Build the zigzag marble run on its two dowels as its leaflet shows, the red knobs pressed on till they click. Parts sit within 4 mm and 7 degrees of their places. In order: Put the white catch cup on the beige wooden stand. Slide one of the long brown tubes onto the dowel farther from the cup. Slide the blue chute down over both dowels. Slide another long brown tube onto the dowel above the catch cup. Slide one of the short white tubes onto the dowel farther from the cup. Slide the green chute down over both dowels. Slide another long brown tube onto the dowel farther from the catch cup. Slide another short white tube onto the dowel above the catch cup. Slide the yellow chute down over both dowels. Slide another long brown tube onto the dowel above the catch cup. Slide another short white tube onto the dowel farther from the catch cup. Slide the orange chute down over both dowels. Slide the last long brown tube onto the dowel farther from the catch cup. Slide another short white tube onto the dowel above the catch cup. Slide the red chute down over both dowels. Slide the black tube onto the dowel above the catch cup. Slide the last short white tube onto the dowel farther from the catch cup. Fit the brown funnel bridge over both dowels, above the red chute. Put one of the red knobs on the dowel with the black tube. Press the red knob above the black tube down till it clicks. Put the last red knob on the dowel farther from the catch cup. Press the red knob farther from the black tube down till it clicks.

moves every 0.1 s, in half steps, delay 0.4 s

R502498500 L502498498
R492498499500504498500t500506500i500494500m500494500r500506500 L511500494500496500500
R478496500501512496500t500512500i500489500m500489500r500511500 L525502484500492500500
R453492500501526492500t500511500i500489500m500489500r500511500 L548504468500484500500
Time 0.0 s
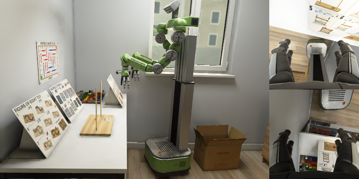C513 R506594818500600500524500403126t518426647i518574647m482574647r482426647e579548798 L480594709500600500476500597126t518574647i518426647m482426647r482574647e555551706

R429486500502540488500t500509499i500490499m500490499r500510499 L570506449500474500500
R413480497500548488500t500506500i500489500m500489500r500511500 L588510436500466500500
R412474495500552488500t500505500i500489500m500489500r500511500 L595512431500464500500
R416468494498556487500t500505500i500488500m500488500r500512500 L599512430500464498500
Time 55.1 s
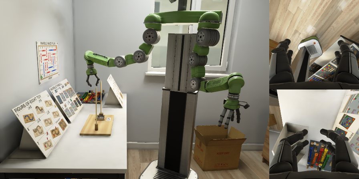C513 R411588681514599503403514479033t518475647i518525646m482525647r482475647e474533651 L641606522500600500421500439126t518574647i518426647m482426647r482574647e614562591

B498498500
B492494501
B484487503
L501496506 B475479504
B467472505
B460467505
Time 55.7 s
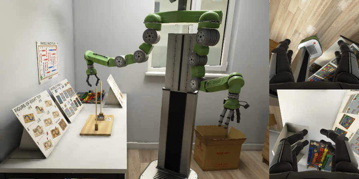C513 R411588681514599503403514479033t518475647i518525646m482525647r482475647e474532652 L641606522500600500421500439126t518574647i518426647m482426647r482574647e614562591

R499502508 B455462506
B452459507
B449457508
B448456508
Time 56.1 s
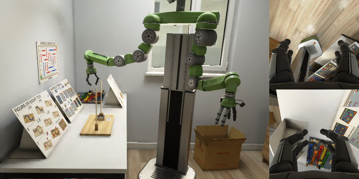C513 R409588691514599504404514478033t518475647i518525646m482525647r482475647e471532663 L640606534500600500421500438126t518574647i518426647m482426647r482574647e611562604

B448456508
B450458507
B453461507
B458464506
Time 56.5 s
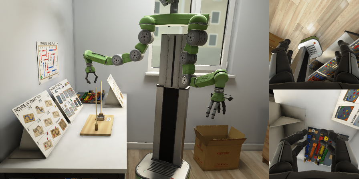C513 R401588714514599503404514476033t518475647i518525646m482525647r482475647e465532686 L636606562500600500423500437126t518574647i518426647m482426647r482574647e607562630

B464470505
B472476504
B480483503
B488490502
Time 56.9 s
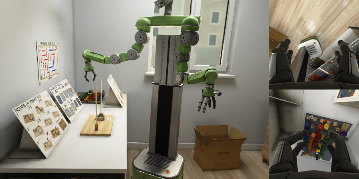C513 R394588738514599503405514474033t518475647i518525646m482525647r482475647e458532710 L632606590500600500424500435126t518574647i518426647m482426647r482574647e601562657

hold
hold
hold
hold
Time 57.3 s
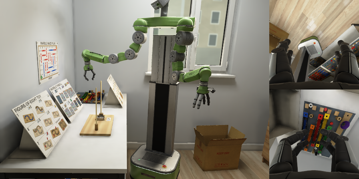C513 R389588752514599503405514473033t518475647i518525646m482525647r482475647e454532725 L629606608500600499425500434126t518574647i518426647m482426647r482574647e597562673

hold
hold
hold
hold
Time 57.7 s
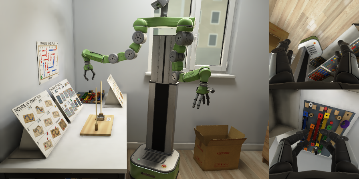C513 R389588752514599504405514473033t518475647i518525646m482525647r482475647e454532726 L629606608500600500425500434126t518574647i518426647m482426647r482574647e597562675

hold
hold
Re500492500
Re500476500 Le500498502
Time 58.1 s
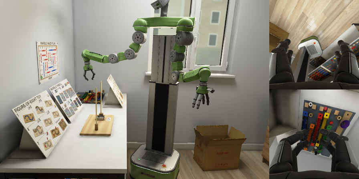C513 R388588752514599504405514473033t518475647i518525646m482525647r482475647e453532726 L628606608500600500425500434126t518574647i518426647m482426647r482574647e597562675

hold
hold
hold
hold
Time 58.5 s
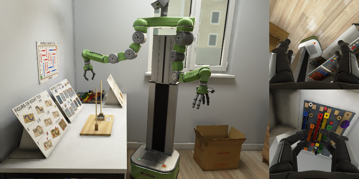C513 R389588752514599504405514473033t518475647i518525646m482525647r482475647e453532726 L629606608500600500425500434126t518574647i518426647m482426647r482574647e597562675

hold
hold
hold
R512510509502504500500
R526526519502508500500
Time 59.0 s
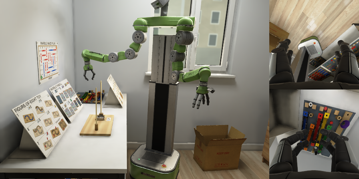C513 R389588752514599504405514473033t518475647i518525646m482525647r482475647e454529726 L629606608500600500425500434126t518574647i518426647m482426647r482574647e597562675

R548548532504516501500
R561566545506520501500
R569580556504520501500
R567584563501520502500
R559584563500518502500
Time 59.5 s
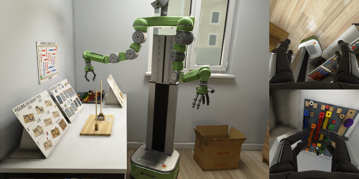C513 R392592754514599504404515477033t518475647i518525646m482525647r482475647e455531727 L629606608500600500425500434126t518574647i518426647m482426647r482574647e597562675

R551580562498514501500
R536560546498508501500
R522536528498504501500
R511516515
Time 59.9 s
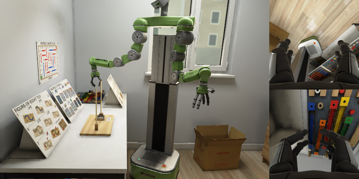C513 R405609767514599504401514492033t518475647i518525646m482525647r482475647e465540729 L629606608500600500425500434126t518574647i518426647m482426647r482574647e597562675

R507506506
hold
hold
hold
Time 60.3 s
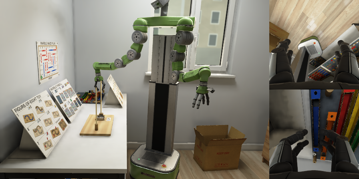C513 R412620775514599501401514497033t518475647i518525646m482525647r482475647e468543734 L629606608500600500425500434126t518574647i518426647m482426647r482574647e597562675

R501508502
R501520506
R502536509
R502546509500502500500
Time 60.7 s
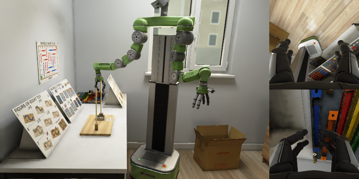C513 R412621775513599501401514497033t518475647i518525646m482525647r482475647e468544735 L629606608500600500425500434126t518574647i518426647m482426647r482574647e597562675

R503554507
R501554504
R502546500
R502536499
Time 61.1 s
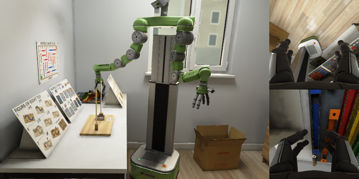C513 R412627777514599501401514497033t518475647i518525646m482525647r482475647e467543736 L629606608500600500425500434126t518574647i518426647m482426647r482574647e597562675

R502522499
R502510500
R502506499m500501500
Ri500501500
